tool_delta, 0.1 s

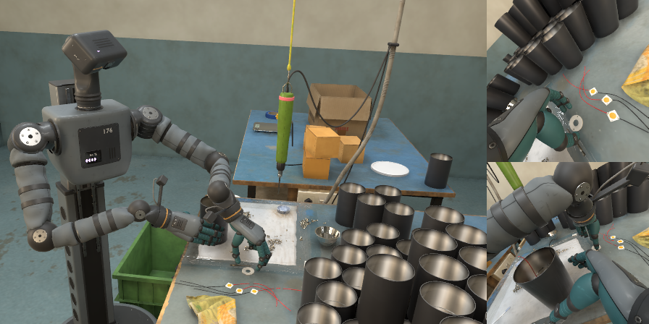R -88 671 1159, 45 53 72, 85 1 -53, 96, tips 15 -12 123, 21 106 124, 4 106 125, -13 107 122, -28 104 102. L 46 708 1024, 0 100 0, -94 -1 34, 48, tips 15 -15 124, 24 -78 125, 6 -78 125, -10 -40 66, -21 -39 60. Camera 739, 2 37 93, 100 -4 0

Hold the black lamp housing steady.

R506500526500500500500t500500500 L500500513500500500501t500500500i500500500m500500500r500500500l500500500
